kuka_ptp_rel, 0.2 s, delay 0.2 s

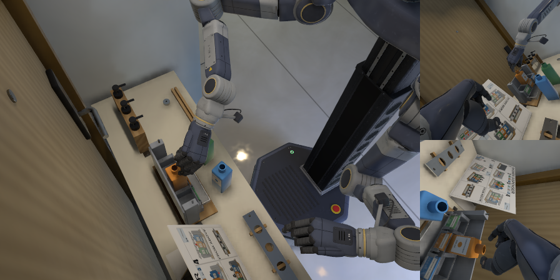R joints 36 80 -99 98 35 -43 3, 586 -60 203, 62 -23 -75, 36 93 2, 23, tips 15 20 124, 15 74 125, 6 44 74, -10 41 66, -21 39 60. L joints 20 18 29 112 67 -104 -54, 438 264 254, 44 -37 -82, -63 53 -57, 26, tips 15 -19 124, 15 -75 125, 6 -43 74, -10 -41 66, -21 -39 60. Torso joints 630. Base. Camera 707 345 1058, -23 -44 -87, -87 49 -1

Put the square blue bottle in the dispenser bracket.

R: PTP_REL {A1 -7.67, A2 -1.76, A3 1.67, A4 -0.86, A5 -3.88, A6 -15.38, A7 10.22}
R: GRIP(24.3)
L: PTP_REL {A1 -0.01, A2 -0.07, A3 0.01, A4 0.00, A5 0.02, A6 0.04, A7 -0.06}
L: GRIP(25.9)
